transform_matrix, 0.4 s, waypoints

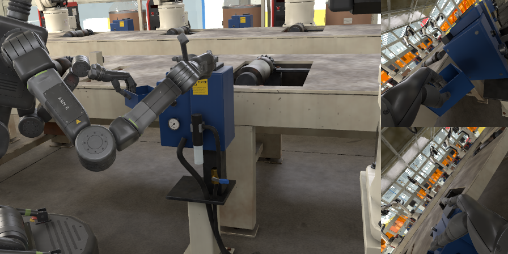R 606 -204 866, 10 99 4, 99 -10 3, 96, tips 15 -12 123, 21 106 124, 4 106 125, -13 107 122, -28 104 102. L 505 170 684, 41 -3 -91, -90 11 -41, 0, tips 17 -39 123, 23 -53 125, 4 -51 123, -13 -48 121, -25 -51 108. Camera 10 -1441 1059, 40 87 -30, 90 -44 -5
right matrix: -0.033 0.995 0.098 0.606 -0.035 -0.100 0.994 -0.204 0.999 0.030 0.038 0.866; gripper: 0.096; thumb: 0.015 -0.012 0.123; index: 0.021 0.106 0.124; middle: 0.004 0.106 0.125; ring: -0.013 0.107 0.122; little: -0.028 0.104 0.102
left matrix: -0.114 -0.903 0.414 0.505 -0.993 0.113 -0.028 0.170 -0.021 -0.414 -0.910 0.684; gripper: 0.000; thumb: 0.017 -0.039 0.123; index: 0.023 -0.053 0.125; middle: 0.004 -0.051 0.123; ring: -0.013 -0.048 0.121; little: -0.025 -0.051 0.108

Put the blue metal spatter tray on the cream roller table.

right matrix: -0.033 0.995 0.098 0.606 -0.034 -0.099 0.994 -0.205 0.999 0.029 0.037 0.866
left matrix: 0.181 -0.890 0.420 0.542 -0.983 -0.157 0.090 0.214 -0.014 -0.429 -0.903 0.770; thumb: 0.016 -0.065 0.111; index: 0.019 -0.034 0.115; middle: 0.005 -0.046 0.121; ring: -0.011 -0.045 0.119
